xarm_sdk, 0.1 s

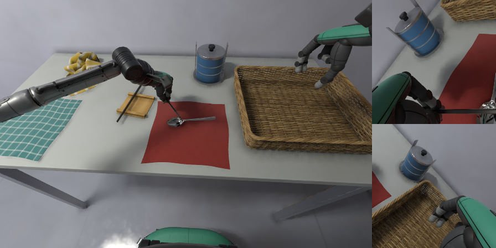R 488 -286 242, 0 0 -100, 96 26 0, 51, tips 15 14 124, 24 80 125, 6 80 126, -10 40 66, -22 39 60. L 564 106 69, 0 1 -100, -88 48 0, 0, tips 14 -42 124, 24 -48 125, 6 -50 125, -10 -43 56, -22 -42 51. Base. Head 3 46. Camera 125 4 489, 62 4 -79, 5 -100 -1
right.set_servo_cartesian([488.3, -285.8, 241.6, -180.0, -0.2, 105.2])
right.set_gripper_position(452)
right.move_thumb(15.2, 13.7, 124.4)
right.move_index(23.5, 79.8, 125.4)
right.move_middle(6.3, 79.8, 125.5)
right.move_ring(-9.6, 40.1, 65.6)
right.move_little(-21.7, 38.8, 59.7)
left.set_servo_cartesian([564.3, 106.0, 69.3, 179.8, 0.4, -118.4])
left.set_gripper_position(0)
left.move_thumb(14.1, -41.9, 124.0)
left.move_index(24.0, -48.3, 125.1)
left.move_middle(5.7, -50.1, 124.6)
left.move_ring(-9.9, -43.2, 55.6)
left.move_little(-21.9, -41.9, 50.7)
base.move(0.0, 0.0, 0.0)
head.move(3.0, 45.9)

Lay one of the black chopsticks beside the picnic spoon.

right.set_gripper_position(453)
right.move_thumb(15.3, 13.3, 124.4)
right.move_ring(-9.7, 40.4, 65.0)
right.move_little(-21.6, 39.3, 59.6)
left.set_servo_cartesian([562.0, 96.8, 69.9, 179.7, 0.4, -112.9])
left.move_thumb(15.8, -52.8, 120.3)
left.move_index(21.6, -41.6, 122.5)
left.move_middle(5.4, -45.8, 122.3)
left.move_ring(-10.3, -42.8, 55.6)
left.move_little(-21.3, -41.5, 51.3)
